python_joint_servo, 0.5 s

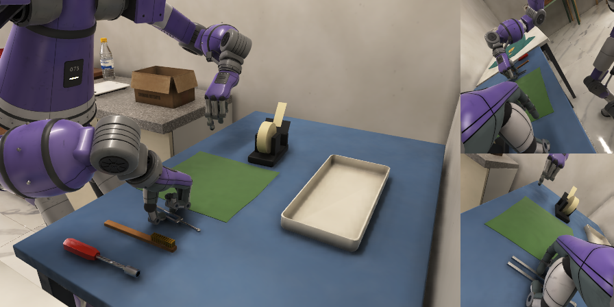R joints 49 33 -30 100 70 -80 -55, 437 -110 -4, 0 0 -100, 5 100 0, 5, tips 18 32 107, 18 60 108, 6 43 65, -10 41 57. L joints 11 63 3 130 88 -70 -49, 315 227 72, 0 0 -100, -18 98 0, 24, tips 15 -19 124, 15 -74 125, 6 -44 74, -10 -40 66. Torso joints 414. Base. Camera 848 -525 396, -49 76 -42, 84 54 0
right.servo_j([0.861, 0.573, -0.529, 1.748, 1.215, -1.397, -0.958])
right.gripper.move(0.005)
right.move_thumb(0.018, 0.032, 0.107)
right.move_index(0.018, 0.060, 0.108)
right.move_middle(0.006, 0.043, 0.065)
right.move_ring(-0.010, 0.041, 0.057)
left.servo_j([0.199, 1.104, 0.044, 2.264, 1.539, -1.219, -0.864])
left.gripper.move(0.024)
left.move_thumb(0.015, -0.019, 0.124)
left.move_index(0.015, -0.074, 0.125)
left.move_middle(0.006, -0.044, 0.074)
left.move_ring(-0.010, -0.040, 0.066)
torso.move(0.414)
base.move(0.000, 0.000, 0.000)

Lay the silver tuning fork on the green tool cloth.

right.servo_j([0.889, 0.588, -0.516, 1.801, 1.235, -1.441, -0.903])
right.gripper.move(0.000)
right.move_thumb(0.017, 0.035, 0.104)
right.move_index(0.019, 0.054, 0.106)
right.move_middle(0.006, 0.044, 0.063)
right.move_ring(-0.010, 0.042, 0.056)
left.move_thumb(0.015, -0.020, 0.125)
